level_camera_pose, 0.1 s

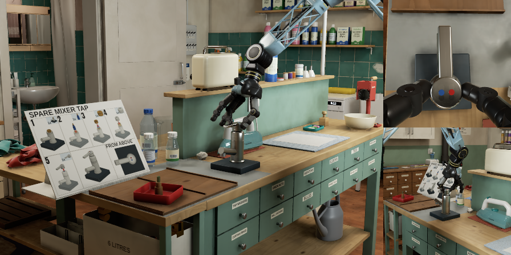R 177 304 1862, -32 90 -30, -74 -3 68, 32, tips 0 -30 175, 30 95 176, 0 26 177, -30 95 176. Camera 482, 0 17 99, 100 0 0
R544576715468590470426497568032t500500500i500500500m500500500r500500500

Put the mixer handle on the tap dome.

R544578715468590470426497568018t500525490m500461482
